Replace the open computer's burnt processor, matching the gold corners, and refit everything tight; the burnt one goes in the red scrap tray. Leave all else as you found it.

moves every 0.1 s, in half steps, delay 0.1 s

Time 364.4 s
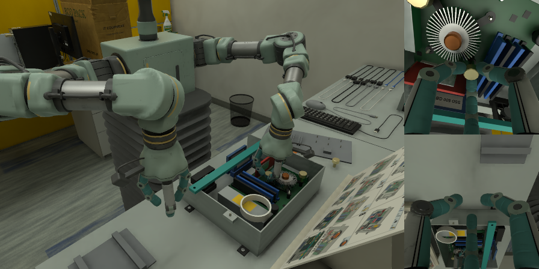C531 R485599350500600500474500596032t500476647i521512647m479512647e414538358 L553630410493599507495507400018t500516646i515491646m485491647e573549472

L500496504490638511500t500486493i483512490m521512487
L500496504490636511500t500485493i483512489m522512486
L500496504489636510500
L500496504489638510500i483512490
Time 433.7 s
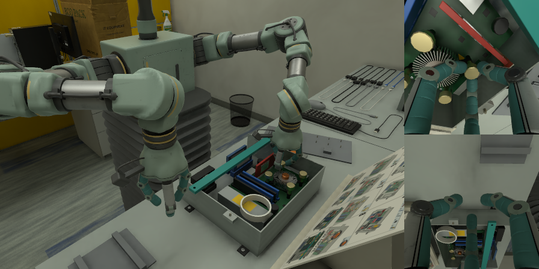C531 R485599350500600500473500596032t500476647i521512647m479512647e414538358 L566629423504599516456488589018t500518647i515493645m486493646e574540477

Lt500496498i495503498m505502498
Lt500501500i501500500m499500500
Lt500502500i502499500m498499500
Lt500502500m498498500
Li501499500
L498498504501492498500
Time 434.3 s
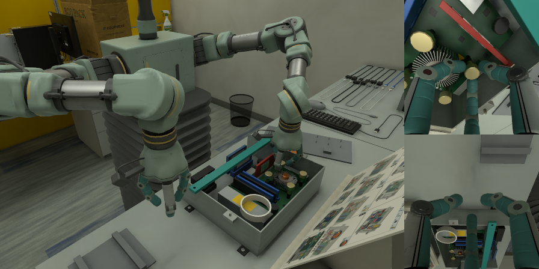C531 R485599350500600500474500596032t500476647i521512647m479512647e414538358 L566629423504599516456487589023t500521647i518492645m483491646e574540477

L498490504497452492500
L499484502496408485500
L501482503494374480500
L501486503493360477500t500501500m499499500
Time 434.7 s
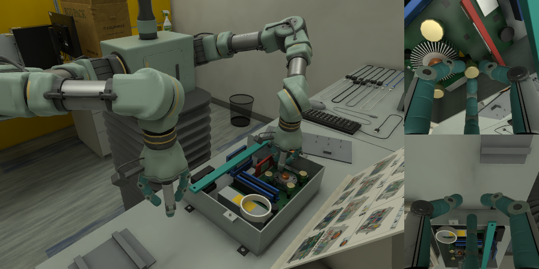C531 R485599350500600500474500596032t500476647i521512647m479512647e414538358 L566628423504599517429491570025t500521647i518491645m483491646e574539477

L500490504494356475500i500499501
L498494504494356475500m498499500
L499498502494356475500i501498501
L499498502491356476500
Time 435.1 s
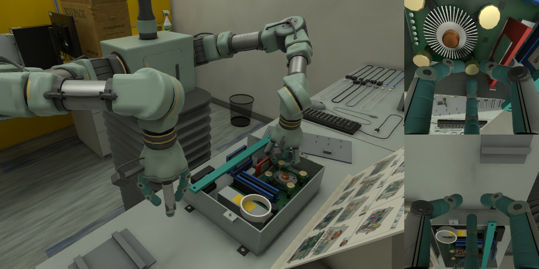C531 R485599350500600500474500596032t500476647i521512647m479512647e414538358 L566627423504598517400506492026t500522647i518490646m482490646e575539477

L501498503491356476500e501506498
L500498504493356477500
L500498504493356477500
L498498504494356475500
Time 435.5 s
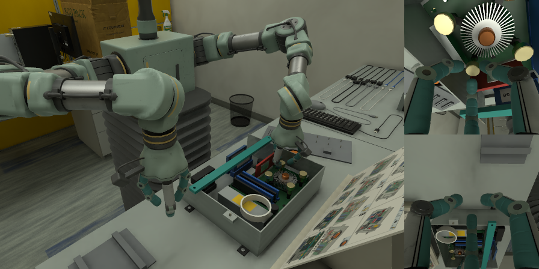C531 R485599350500600500474500596032t500476647i521512647m479512647e414538358 L566627423504599516443516420028t500522647i519489646m481490646e575540478

L498498504494356475500m500499501
L499498502493356477500
L501498503493356477500
L501498503494356475500
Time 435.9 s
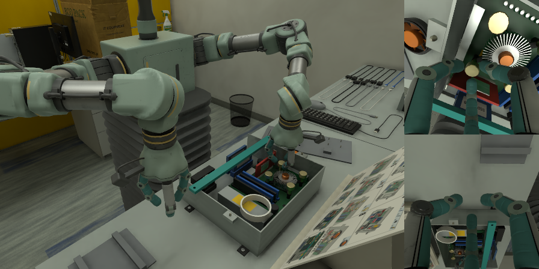C531 R484599350500600500474500596032t500476647i521512647m479512647e414538358 L566627423504599516526515404028t500522647i519489646m481489647e576541478

L500498504494356475500i500499501
L498498504494356475500
L498498504493356477500
L499498502491356476500
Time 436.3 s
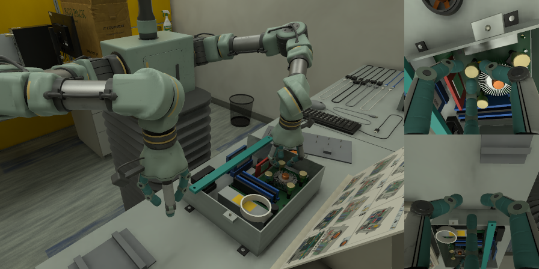C531 R485599350500600500474500596032t500476647i521512647m479512647e414538358 L566627423504598517590503457028t500522647i519489647m481489647e576543479

L501496503492356474500
L500498504494356475500
L499500502493356477500
L498504504493356477500
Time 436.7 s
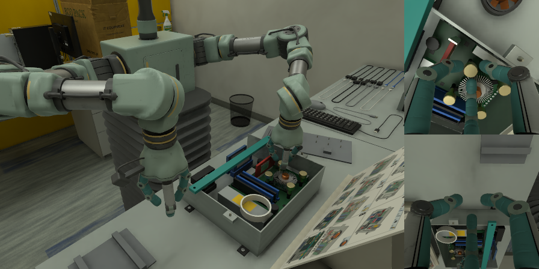C531 R485599350500600500474500596032t500476647i521512647m479512647e414538358 L566627423505598517591489541028t500522647i519488647m481489647e577546479

L499506502493356477500
L500510504493364477500
L501508503494404484500
L501504503497450492500
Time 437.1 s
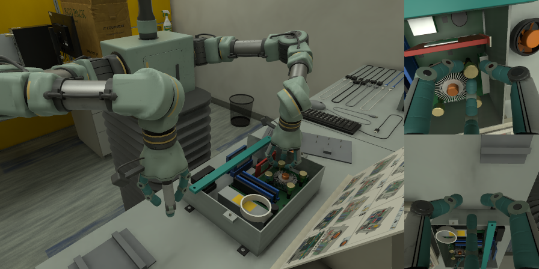C531 R485599350500600500474500596032t500476647i521512647m479512647e414538358 L566628423505599517529483594028t500522647i519488647m481489647e578550480

hold
hold
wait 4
L500498504
hold
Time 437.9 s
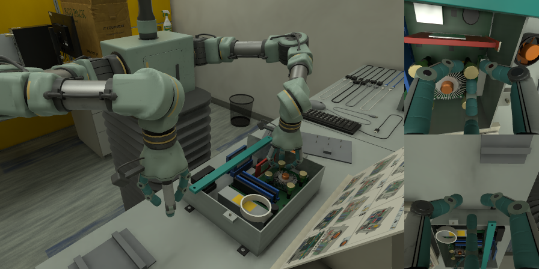C531 R485599350500600500474500596032t500476647i521512647m479512647e414538358 L566629423504599516516483597028t500522647i519488647m481489647e579551480

hold
Lt500494500i495503500m505503500
hold
Lt500494499i495503499m505503499
Lt500499499i500501499m506503499
Lt500495498i494504497m505503498
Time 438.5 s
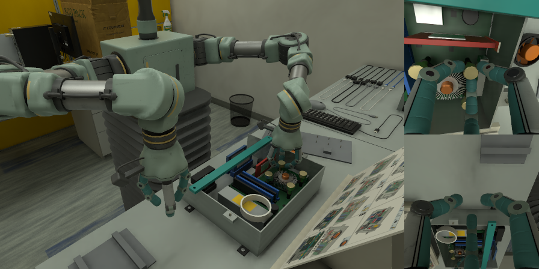C531 R484599350500600500474500596032t500476647i521512647m479512647e414538358 L566629423504599516516483597021t500518647i518489647m485491647e579551480

Lt500489495i486509493m512507493
Lt500486494i482511491m514509491
Li483510491
L499496502501524503500
L501496503502566510500
L501496503505606518500
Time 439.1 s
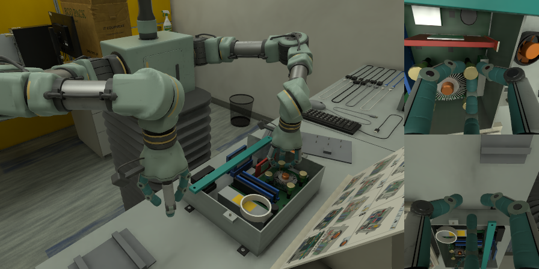C531 R485599350500600500474500596032t500476647i521512647m479512647e414538358 L566629423504599516524483596018t500517647i516490647m486492646e579551480

L501496503506628520500
L501496503505634522500i484512491m515507492
L499496502505636522500t500487494m516508492
L500496504507636523500t500488495m515507493
